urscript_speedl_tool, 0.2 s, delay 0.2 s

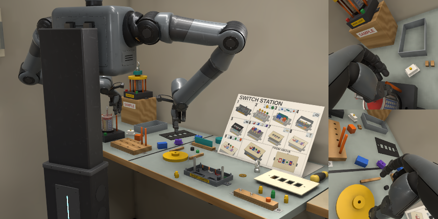R 51 439 1617, 0 100 0, 5 0 100, 46, tips 16 4 123, 27 88 125, 6 44 75, -13 40 66. L -255 434 1940, 3 100 -1, -19 -1 -98, 17, tips 17 -30 123, 25 -64 125, 6 -64 124, -13 -40 67. Base. Camera 581, 0 21 98, 100 1 0

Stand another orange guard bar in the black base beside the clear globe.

speedl(in_tool([0.000, 0.000, 0.000, 0.00, 0.00, 0.00]), a=5) # right
rq_move(133) # right
set_thumb([0.000, 0.000, 0.000]) # right
set_index([0.000, 0.000, 0.000]) # right
set_middle([0.000, 0.000, 0.000]) # right
set_ring([0.000, 0.000, 0.000]) # right
speedl(in_tool([0.156, 0.114, 0.004, -0.01, 0.00, 0.68]), a=5) # left
rq_move(207) # left
set_thumb([0.000, 0.000, 0.000]) # left
set_index([0.000, 0.000, 0.000]) # left
set_middle([0.000, 0.000, 0.000]) # left
set_ring([0.000, 0.000, 0.000]) # left
set_base([0.000, 0.000, 0.00])
